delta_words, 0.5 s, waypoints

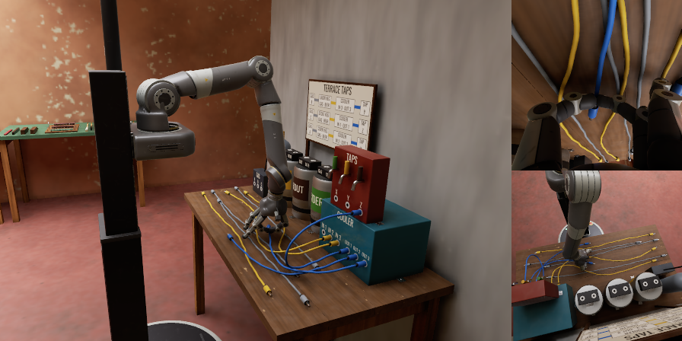R 67 669 1401, -10 97 23, -99 -7 -12, 0, tips 0 -13 159, 30 103 173, 0 9 161, -30 94 176. Base. Camera 696, 0 28 96, 100 -2 0

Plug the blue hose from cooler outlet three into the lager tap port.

R right 2 down 18 away 1 tipaway 0t500519486i500506497m500471477r500500500 B500500500
